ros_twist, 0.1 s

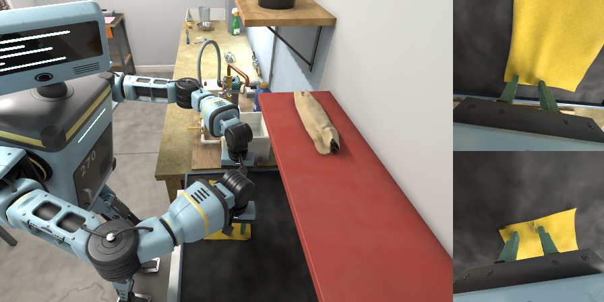R 577 -160 19, -1 0 -100, -100 -5 1, 40. L 572 53 19, 0 -1 -100, -100 -4 0, 40. Base. Camera 590 -599 746, -6 74 -67, 100 9 0

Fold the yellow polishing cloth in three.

right_twist: {linear: {x: -0.012, y: 0.004, z: 0.036}, angular: {x: 0.00, y: 0.00, z: 0.00}}
right_gripper: {position: 0.041}
left_twist: {linear: {x: -0.014, y: -0.011, z: 0.041}, angular: {x: 0.00, y: 0.00, z: 0.00}}
left_gripper: {position: 0.040}
cmd_vel: {linear: {x: 0.000, y: 0.000}, angular: {z: 0.00}}
